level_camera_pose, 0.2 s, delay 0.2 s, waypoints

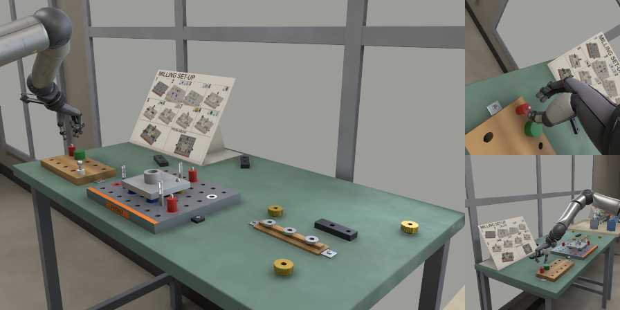R -519 330 1360, 0 100 0, 51 0 86, 28, tips 13 19 105, 20 59 105, 6 60 106, -8 34 55. Base. Camera 421, 0 28 96, 100 0 0
R370583590500600500551500586028t500500500i500500500m500500500r500500500 B500500500

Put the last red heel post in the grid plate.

R370585590500600500550500586028i500499500 B500501500
